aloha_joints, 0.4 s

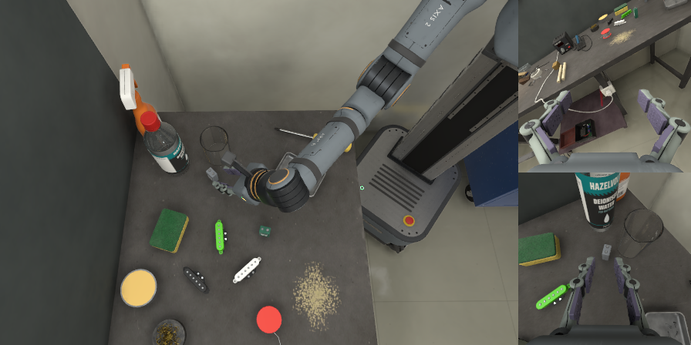R joints 37 4 61 -40 -89 78, 616 -408 887, 8 -69 -72, -99 -12 0, 34. L joints 12 40 73 104 -68 73, 576 314 918, 51 -76 -41, -85 -36 -39, 106. Torso joints 736. Camera 776 -169 1646, -27 -23 -94, -63 78 -1
[0.203, 0.703, 1.282, 1.811, -1.194, 1.283, 1.00, 0.639, 0.073, 1.068, -0.693, -1.560, 1.369, 0.32, 0.736]

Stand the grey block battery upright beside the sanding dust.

[0.204, 0.701, 1.280, 1.810, -1.195, 1.283, 1.00, 0.655, 0.109, 0.950, -0.668, -1.474, 1.423, 0.32, 0.736]
